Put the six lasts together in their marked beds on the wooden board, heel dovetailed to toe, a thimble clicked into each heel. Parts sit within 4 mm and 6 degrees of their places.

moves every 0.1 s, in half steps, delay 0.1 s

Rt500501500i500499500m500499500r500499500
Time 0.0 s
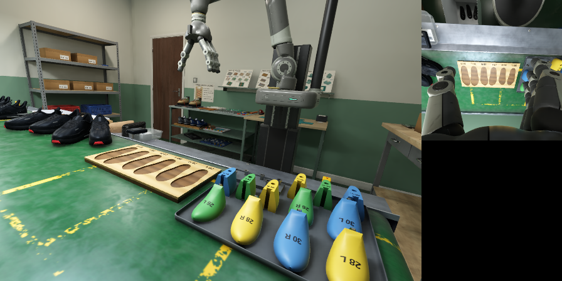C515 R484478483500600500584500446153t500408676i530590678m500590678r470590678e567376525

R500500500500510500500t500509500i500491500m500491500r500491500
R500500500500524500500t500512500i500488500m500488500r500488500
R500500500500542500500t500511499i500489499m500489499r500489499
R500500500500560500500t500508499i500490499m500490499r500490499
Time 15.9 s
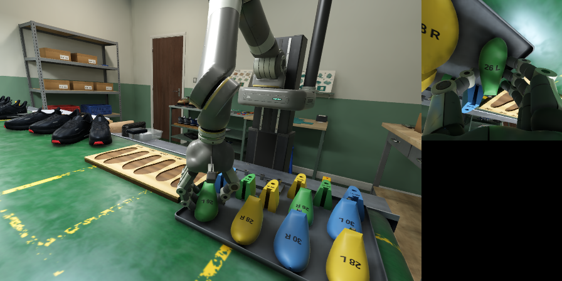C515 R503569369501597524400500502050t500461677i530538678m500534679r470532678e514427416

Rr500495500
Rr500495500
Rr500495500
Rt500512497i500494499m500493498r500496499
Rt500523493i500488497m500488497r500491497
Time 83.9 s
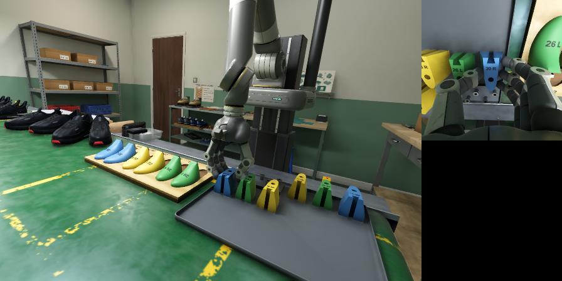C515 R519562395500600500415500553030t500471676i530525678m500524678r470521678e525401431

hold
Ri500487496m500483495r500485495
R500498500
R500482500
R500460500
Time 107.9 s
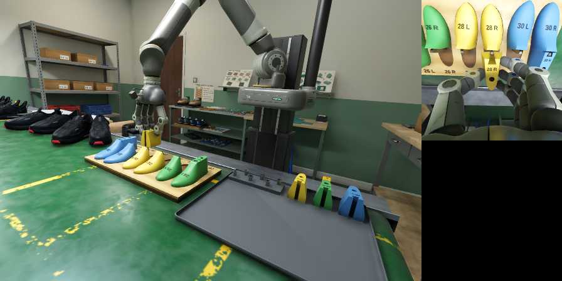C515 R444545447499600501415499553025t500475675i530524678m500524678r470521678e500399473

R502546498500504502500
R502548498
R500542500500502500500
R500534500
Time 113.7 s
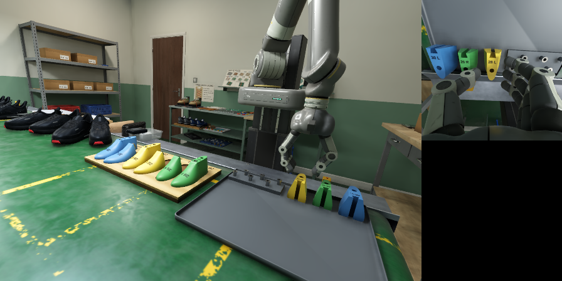C515 R576554392500600500415500552042t500466676i530531678m500531678r470532678e571393428

R500540500t500505500i500495500m500494500r500495500
R500534500t500505500i500495500m500494500r500495500
R500524500i500495500m500494500r500495500
R500512502t500505500i500495500m500494500r500495500
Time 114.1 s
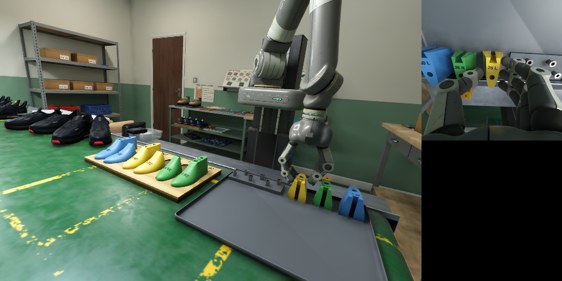C515 R576561392500600500415500552031t500471676i530526678m500525679r470526678e572398421

R500504500t500504500i500499500m500499500r500495500
R502502500t500501500r500495500
Rt500499500r500495500
Rr500495500
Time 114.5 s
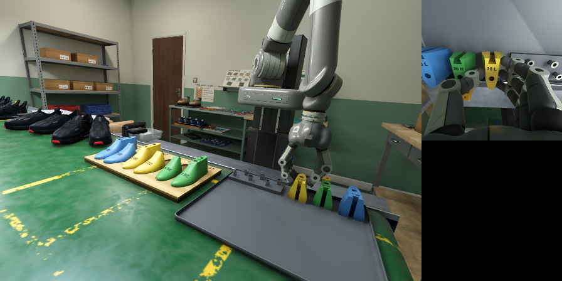C515 R576562392500600500415500552030t500473676i530526679m500525679r470521678e572398421

Rt500510497i500493498m500493498r500496499
Rt500521492i500488496m500487496r500492496
Rt500530487i500484494m500483494r500487494
Rt500528488i500485495r500487495
R500498500
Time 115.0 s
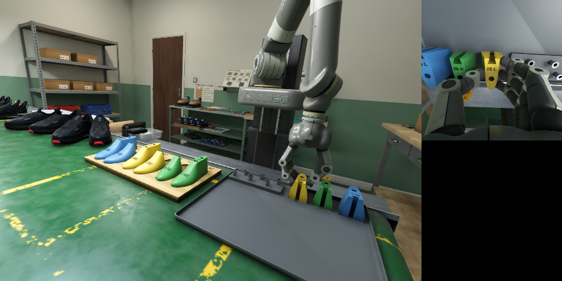C515 R576562392500600500415500552025t500475675i530524678m500523678r470520677e572398421

R500480500
R498458500
R498428502
R494408502e480442579
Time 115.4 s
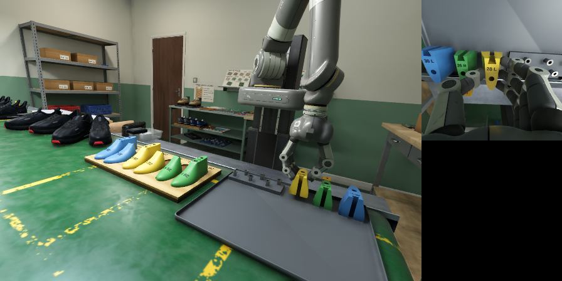C515 R576553392500600500415500552025t500475675i530524678m500523678r470520677e571392428

R469418512
R435442525
R412468532
R400490537
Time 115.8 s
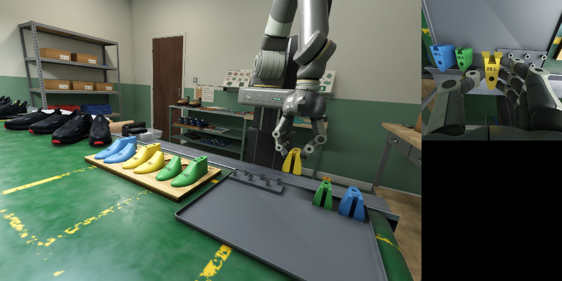C515 R564540397500600499415501552025t500475675i530524678m500523678r470520677e563383443

R396500541
R396500541
R396498541
R396498539
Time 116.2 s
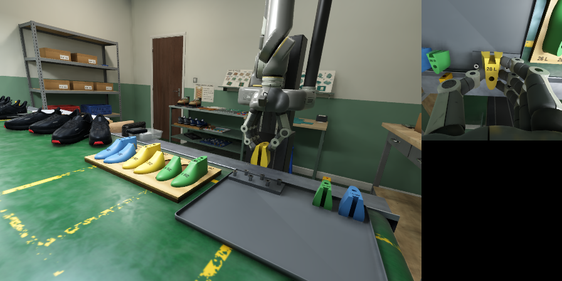C515 R541540406501600499415501552025t500475675i530524678m500523678r470520677e552382448

R398500539
R398500539
R398500541
R396498541
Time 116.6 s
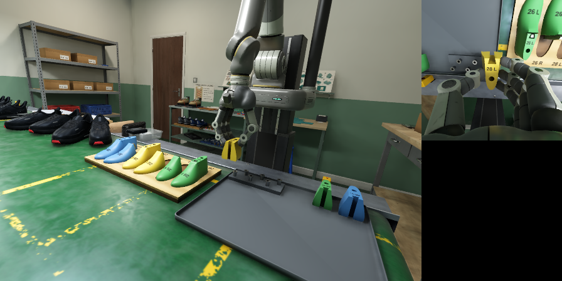C515 R518540415501600500415501552025t500475675i530524678m500523678r470520677e541382452

R396498539
R398500539e449510521
R398500539e447512521
R396498539500502502500e451514518
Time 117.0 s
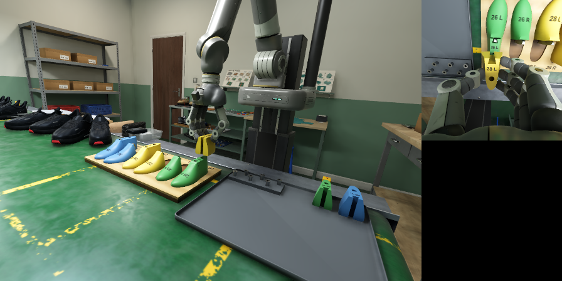C515 R495540424501600500415501552025t500475675i530524678m500523678r470520677e529384457

R398500539e453516518
R400500537
R404502537
R412504534
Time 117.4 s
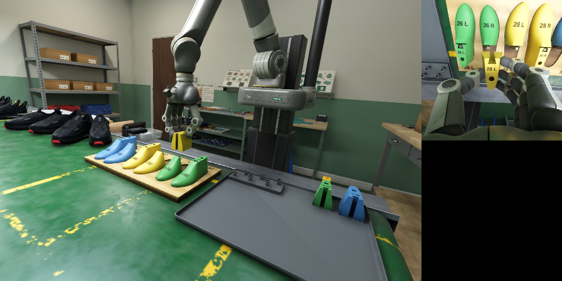C515 R473540432501600500415501553025t500475675i530524678m500523678r470520677e518388461

R431506527
R453504518
R476502509
hold
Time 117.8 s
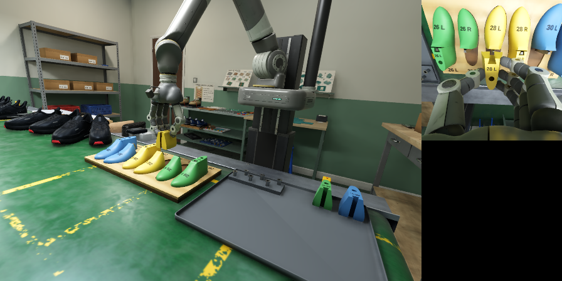C515 R462542436500600500415501553025t500475675i530524678m500523678r470520677e512392462

hold
hold
hold
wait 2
R502502500502504500500
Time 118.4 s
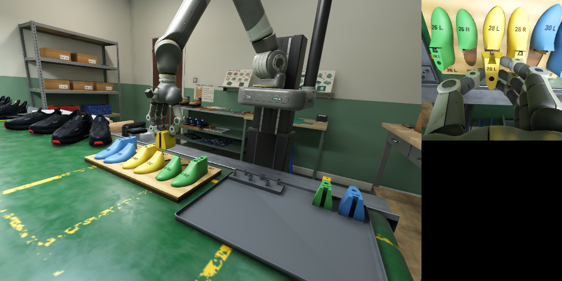C515 R462542436500600500415500553025t500475675i530524678m500523678r470520677e513391462

R502508500502508502500
R502516500
R502522500500504500500
R500532500500502500500
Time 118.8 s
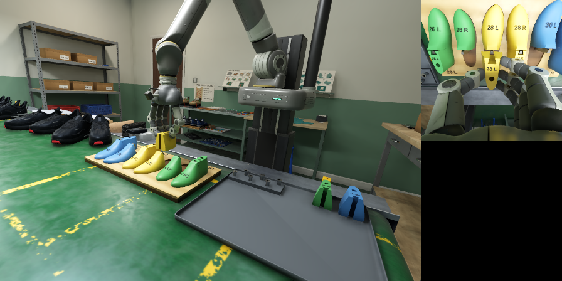C515 R462544436499600501417499556025t500475675i530524678m500523678r470520677e511393460

R500542500
R500550500500498500500
R498552500500496500500
R498544502
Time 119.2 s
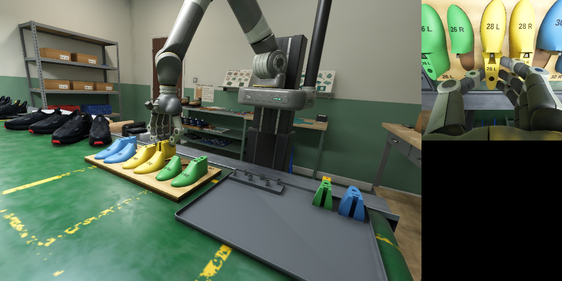C515 R462554436500600501417499556025t500475675i530524678m500523678r470520677e505400457

R500530500
R502514500
hold
hold
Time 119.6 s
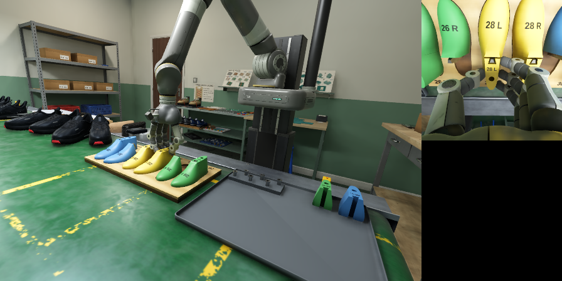C515 R462560436499600501417499555025t500475675i530524678m500524678r470520677e502402455

R500502500t500520492i500489496m500488496r500490496
Rt500507498i500496499m500496499r500497499
Rt500499500i500501500m500501500r500501500
Rt500498500i500502500m500502500r500502500
Rt500497500i500503500m500503500r500503500
Rt500496500i500504500m500504500r500504500
Rt500491500i500509500m500509500r500512500
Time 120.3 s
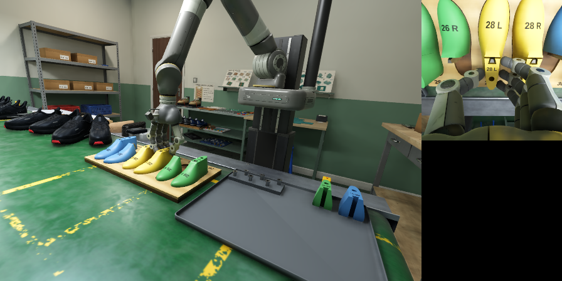C515 R462560436499600501417499555032t500472675i530528678m500527678r470523678e502402455

Rt500491500i500506500m500507500r500510500
Rt500494500
hold
hold
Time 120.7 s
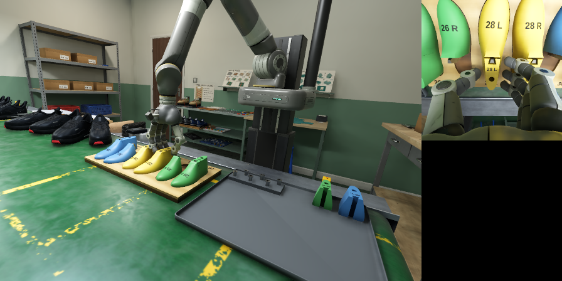C515 R462560436499600501417499555047t500464675i530533678m500534678r470533678e502402455

hold
R500496500
R500482500
R506466498
R531456488
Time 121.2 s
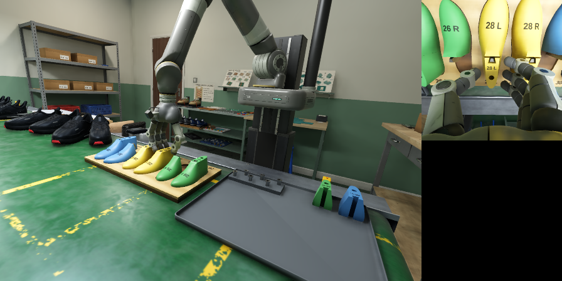C515 R462556436499600501417499555047t500464675i530533678m500534678r470533678e505400456

R559458477
R578474466e552468489
R590492461e545478480
R596502461
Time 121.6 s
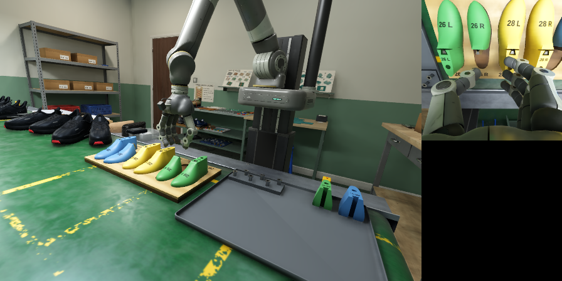C515 R478550430499600501417499555047t500464675i530533678m500534678r470533678e516393454

R598502459
R598502461
R596502461500498498500
R596502461
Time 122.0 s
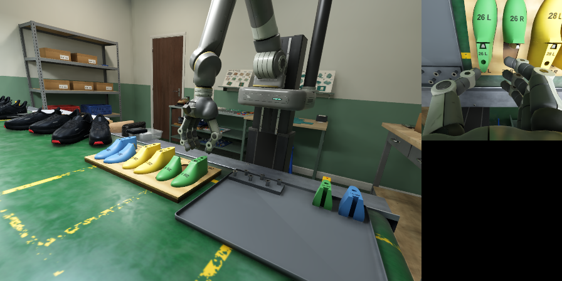C515 R500551421499600501416499555047t500464675i530533678m500534678r470533678e527390446

R596500459
R596500459
R596502461
R596502461
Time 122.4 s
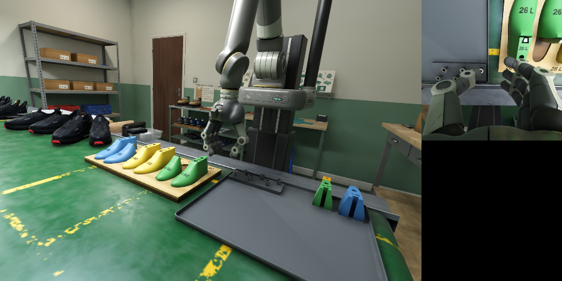C515 R521551412500600501416499555047t500464675i530533678m500534678r470533678e540389439

R596502459498498500500
R598502461
R596502463
R596500461e553504483
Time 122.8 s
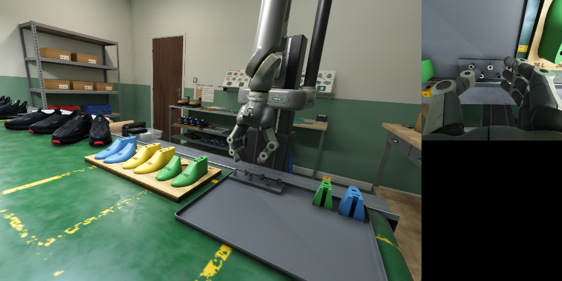C515 R543551403499600500416499554047t500464675i530533678m500534678r470533678e555389434

R596500459500498498500e551506485
R596502459
R596502461
R596500461
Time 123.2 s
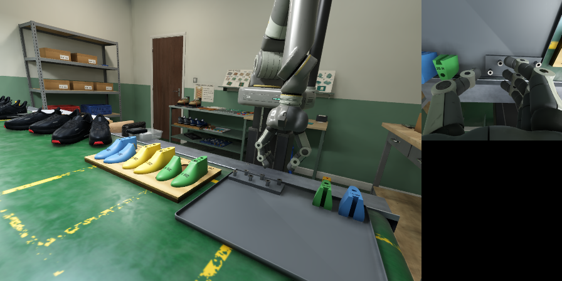C515 R564552395499600501416499554047t500464675i530533678m500534678r470533678e568391430

R594500461
R592502461
R586502464
R567500473
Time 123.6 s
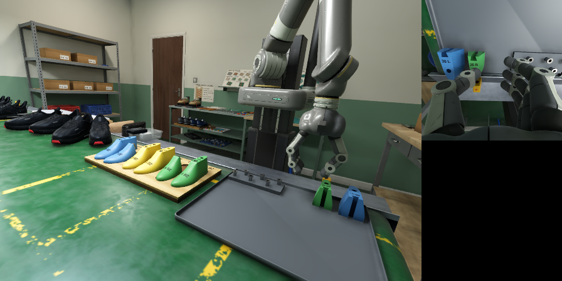C515 R584552386499600501415499553047t500464675i530533678m500534678r470533678e582394428

R545500482
R522500491
hold
R500500500498498498500
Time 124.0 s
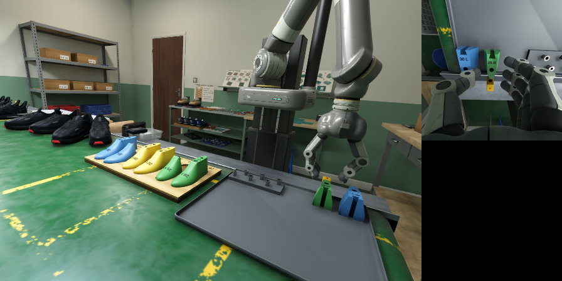C515 R591552384500600501416499553047t500464675i530533678m500534678r470533678e586395428

hold
hold
hold
R498508500t500504500i500495500m500494499r500496500
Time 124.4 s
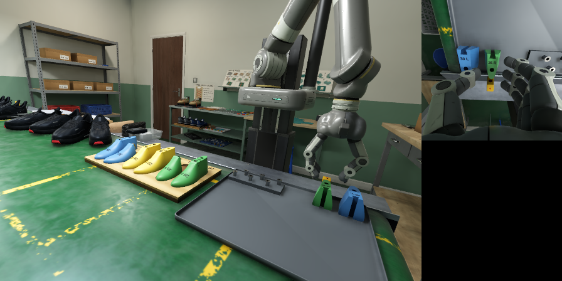C515 R591552384500600500415500553047t500464675i530533678m500534678r470533678e585395428

R498520500
R500532500m500495500r500496500
R500540500t500504500i500495500m500496500r500496500
R500536500t500504500i500495500m500496500r500496500
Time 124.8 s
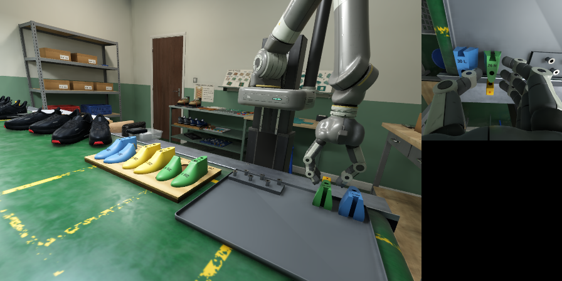C515 R591559383500600500415500553037t500468675i530528678m500528678r470529678e586399423

R500526502i500495500m500495500r500496500
R500512502500498500500t500504500i500495500m500495500r500496500
Rt500504500i500501500m500496500r500496500
Ri500501500m500495500r500496500
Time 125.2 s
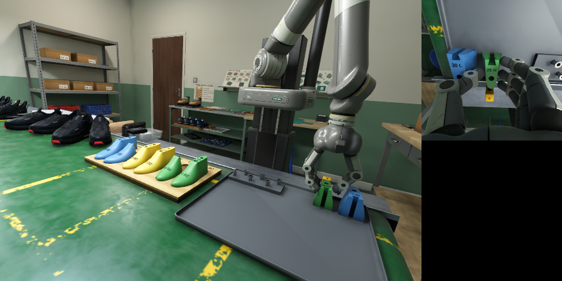C515 R591562384500600500415500552028t500472675i530524678m500523678r470524678e586401421

Rt500504500m500500501r500496500
R500500500t500499501r500496501
Rr500496501
Rm500500499r500496500
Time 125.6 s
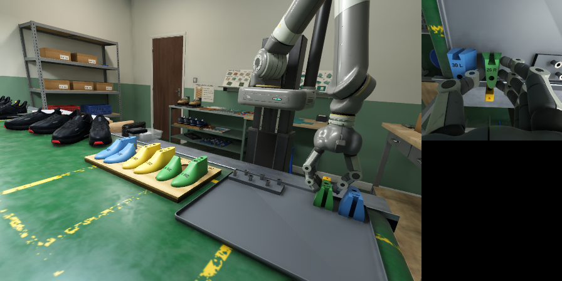C515 R591562384500600500415500552028t500473676i530526678m500524679r470520678e586401421

Rr500494500
Rt500506498i500497499m500495498r500497498
Rt500515495i500492498m500490497r500493497
Rm500491498
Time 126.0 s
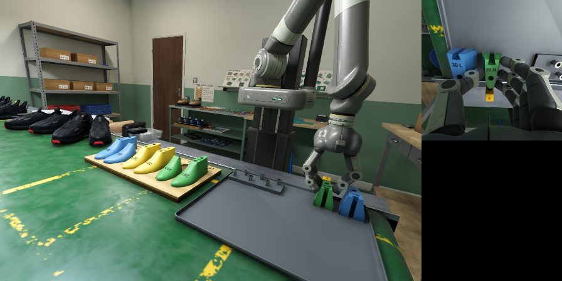C515 R591562384500600500415500552025t500474676i530524678m500522678r470517678e586401421

R500498500t500516495i500493498m500491498r500493498
R500482500t500518493i500492497m500490497r500492497
R500460500t500519492i500491497m500489496r500491496
R498430502i500490497m500487496r500490496e486454549
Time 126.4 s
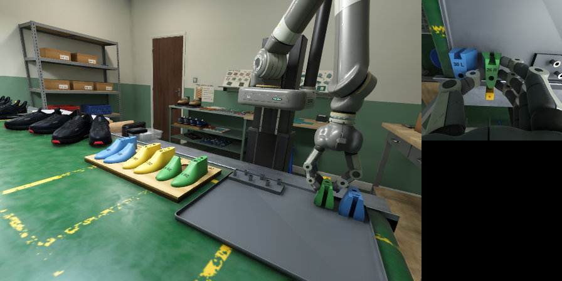C515 R591558384500600500415500552023t500476675i530523678m500522678r470517678e586399424

R494410504t500520492r500489496e479444565
R469416512t500523491i500488496m500485495r500488496
R441436521t500525489i500486495m500484494r500487495
R415466530t500526488m500483494r500486494
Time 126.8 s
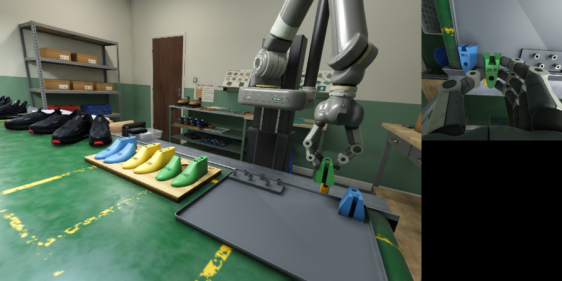C515 R584541386500600500415500552023t500476675i530523677m500522678r470517678e579387437

R402490537
R398500539r500486495
R398500539
R398498539
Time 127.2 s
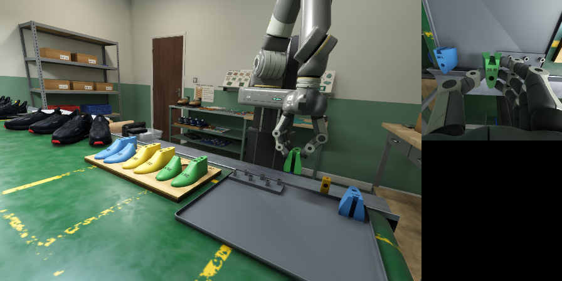C515 R562540394500600500415501552023t500476675i530523677m500522678r470517678e568384441

R398500539
R400500537
R400500539
R398498539
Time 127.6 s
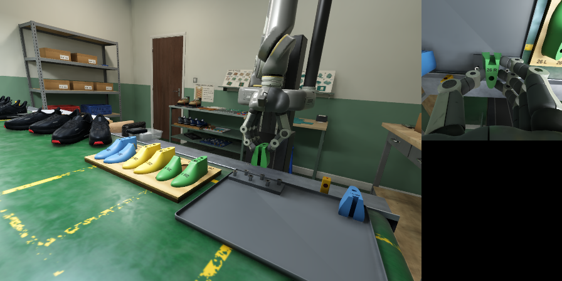C515 R540540403501600500415501552023t500476675i530523677m500522678r470517678e557383445

R398498539
R400500539
R400500539
R398500537
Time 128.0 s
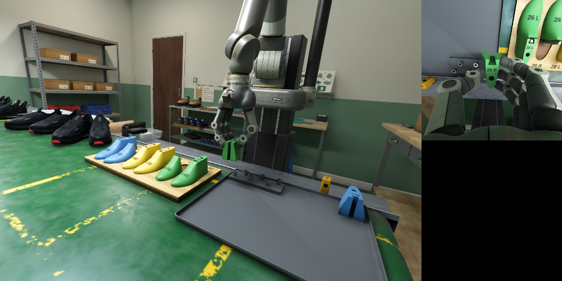C515 R517540412501600500415501552023t500476675i530523677m500522678r470517678e545383447

R398500537
R400500539500502502500
R402500539
R406502537e447514513
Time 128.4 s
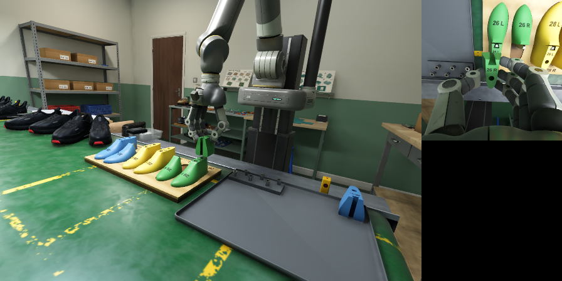C515 R495540420500600500415500553023t500476675i530523677m500522678r470517678e534385450

R414504532e449516513
R433506525
R455504518
R478502509
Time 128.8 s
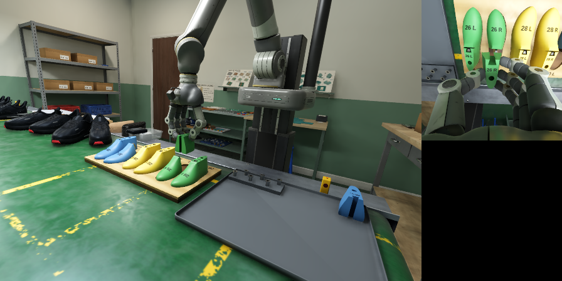C515 R480541426500600500415500553023t500476675i530523677m500522678r470517678e525388452

hold
hold
hold
hold
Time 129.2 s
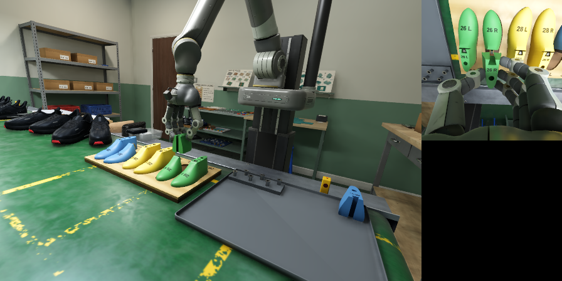C515 R479541426500600500415500553023t500476675i530523677m500522678r470517678e525388452

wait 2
R500504500502500502500
R500512500504502504500
R502520498t500525489i500486495m500482493
R502526500
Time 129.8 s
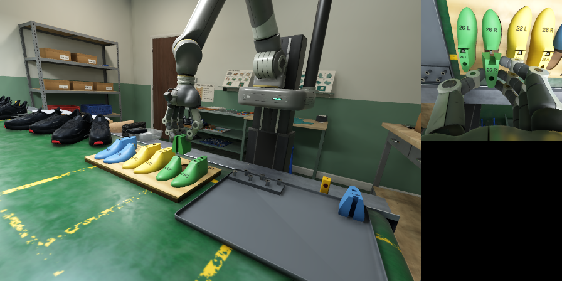C515 R479543426498600502415498553023t500476675i530523677m500522678r470517678e524390449

R500536502500500502500
R498546500
R500550498
R500546500
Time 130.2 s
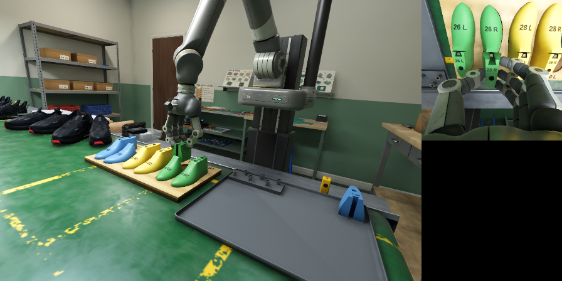C515 R479552426498600502416497553023t500476675i530523677m500522678r470517678e519395444

R500536502
R502524500
R500512500
hold
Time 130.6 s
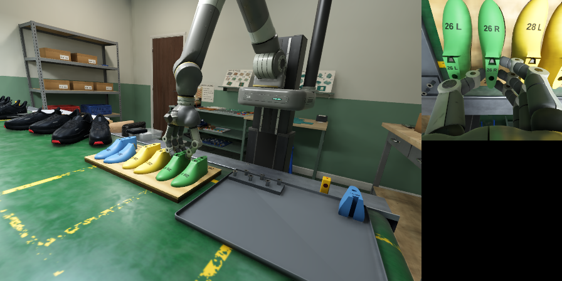C515 R479560426498600502415497553023t500476675i530523677m500522678r470517678e515399442

hold
R500500500
Rt500519493i500489497m500486496r500490497
Rt500507498i500496499m500495499r500496499
Rt500499500i500501500m500501500r500501500
Rt500498500i500502500m500502500r500502500
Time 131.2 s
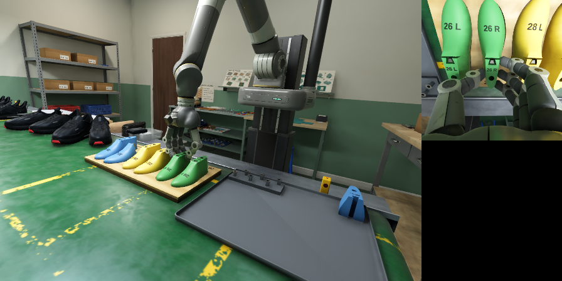C515 R479560426497600502416497553025t500475675i530524678m500522678r470517678e515399442

Rt500497500i500503500m500503500r500503500
Rt500496500i500504500m500504500r500504500
Rt500487500i500512500m500512500r500517500
Rt500489500i500509500
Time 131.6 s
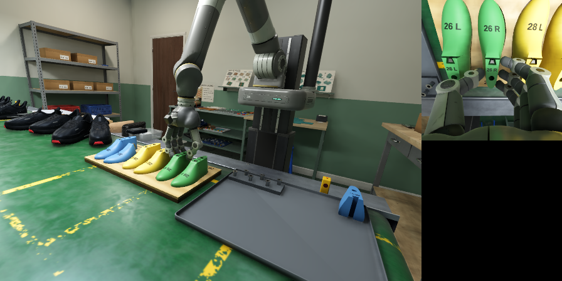C515 R479560426497600502415497553034t500470676i530529678m500528678r470523678e515399442

Rt500492500m500508500
Rr500505500
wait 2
R500498500
R502482500
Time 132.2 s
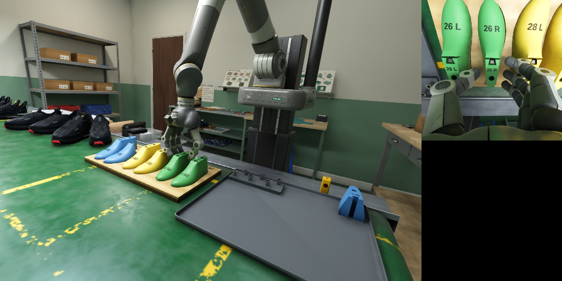C515 R479560426497600502416497553050t500462676i530535678m500535678r470535678e515399442

R508464498
R535456486
R567460473
R588476462
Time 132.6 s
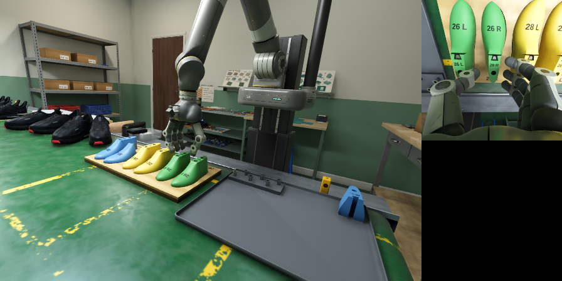C515 R484552424497600502415497553050t500462676i530535678m500535678r470535678e525393443

R598492459500500498500
R600502459
R602502457
R604502457
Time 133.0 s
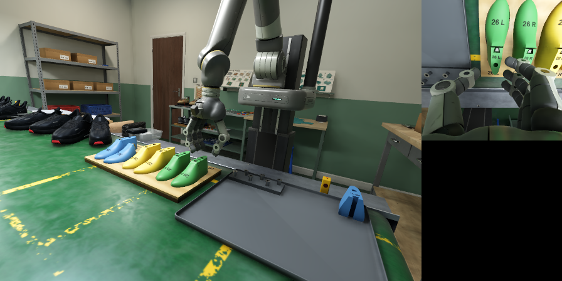C515 R506550415498600502416497553050t500462676i530535678m500535678r470535678e538390438

R602502457
R600502459
R600500459
R602500459
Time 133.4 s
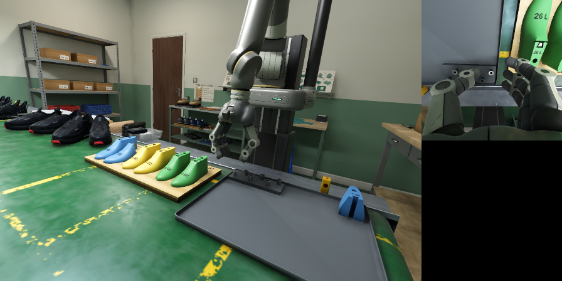C515 R528551406498600502416497553050t500462676i530535678m500535678r470535678e554390433

R602502457498500498500e552502489
R602502457e550504490
R600500457500498496500e558506489
R602500459e564510491
